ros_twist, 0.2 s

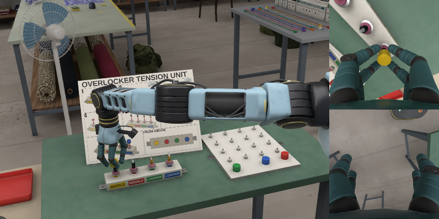R 361 -307 279, 0 0 -100, 0 100 0, 112, tips 19 -66 131, 19 66 131, -19 66 131, -19 -66 131. L 279 717 90, 0 0 -100, -93 36 0, 13, tips 19 14 131, 19 -14 131, -19 -15 131, -19 15 131. Base. Camera -801 492 770, 90 5 -42, 3 -100 -5

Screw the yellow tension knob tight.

right_twist: {linear: {x: 0.000, y: 0.000, z: 0.000}, angular: {x: 0.00, y: 0.00, z: 0.00}}
right_gripper: {position: 0.112}
right_thumb: {thumb_x: 0.000, thumb_y: 0.000, thumb_z: 0.000}
right_index: {index_x: 0.000, index_y: 0.000, index_z: 0.000}
right_middle: {middle_x: 0.000, middle_y: 0.000, middle_z: 0.000}
right_ring: {ring_x: 0.000, ring_y: 0.000, ring_z: 0.000}
left_twist: {linear: {x: 0.003, y: 0.002, z: -0.002}, angular: {x: 0.00, y: 0.00, z: 2.07}}
left_gripper: {position: 0.007}
left_thumb: {thumb_x: 0.000, thumb_y: -0.020, thumb_z: 0.000}
left_index: {index_x: 0.000, index_y: 0.025, index_z: 0.003}
left_middle: {middle_x: 0.000, middle_y: 0.020, middle_z: 0.000}
left_ring: {ring_x: 0.000, ring_y: -0.022, ring_z: 0.001}
cmd_vel: {linear: {x: 0.000, y: 0.000}, angular: {z: 0.00}}
